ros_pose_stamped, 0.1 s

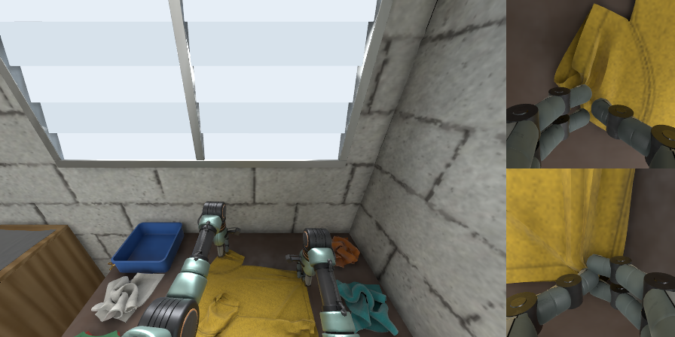R 530 -194 24, 6 3 -100, 100 0 6, 0, tips 0 -2 141, 12 5 145, -12 5 144. L 622 127 53, 3 -5 -100, -100 -1 -3, 0, tips 0 9 143, 12 -7 147, -12 -8 146. Base. Head 0 28. Camera 146 0 712, 88 0 -47, 0 -100 0
right_pose: {position: {x: 0.5296, y: -0.1943, z: 0.0243}, orientation: {x: 0.707, y: 0.707, z: 0.034, w: 0.010}}
right_gripper: {position: 0.0000}
right_thumb: {thumb_x: 0.0000, thumb_y: -0.0021, thumb_z: 0.1407}
right_index: {index_x: 0.0115, index_y: 0.0051, index_z: 0.1445}
right_middle: {middle_x: -0.0115, middle_y: 0.0051, middle_z: 0.1442}
left_pose: {position: {x: 0.6219, y: 0.1269, z: 0.0526}, orientation: {x: 0.709, y: -0.704, z: 0.030, w: 0.008}}
left_gripper: {position: 0.0000}
left_thumb: {thumb_x: 0.0000, thumb_y: 0.0093, thumb_z: 0.1430}
left_index: {index_x: 0.0115, index_y: -0.0074, index_z: 0.1471}
left_middle: {middle_x: -0.0115, middle_y: -0.0077, middle_z: 0.1464}
base: {forward: 0.0000, left: 0.0000, turn_left: 0.000}
head: {pan: 0.001, tilt: 0.487}

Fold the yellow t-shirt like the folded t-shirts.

right_pose: {position: {x: 0.5295, y: -0.1943, z: 0.0242}, orientation: {x: 0.707, y: 0.707, z: 0.034, w: 0.010}}
right_thumb: {thumb_x: 0.0000, thumb_y: 0.0164, thumb_z: 0.1283}
right_index: {index_x: 0.0115, index_y: -0.0142, index_z: 0.1342}
right_middle: {middle_x: -0.0115, middle_y: -0.0137, middle_z: 0.1341}
left_pose: {position: {x: 0.6251, y: 0.1268, z: 0.0514}, orientation: {x: 0.706, y: -0.708, z: 0.027, w: 0.005}}
left_gripper: {position: 0.0397}
left_thumb: {thumb_x: 0.0000, thumb_y: 0.0323, thumb_z: 0.1450}
left_index: {index_x: 0.0115, index_y: -0.0304, index_z: 0.1481}
left_middle: {middle_x: -0.0115, middle_y: -0.0297, middle_z: 0.1474}
head: {pan: 0.001, tilt: 0.490}
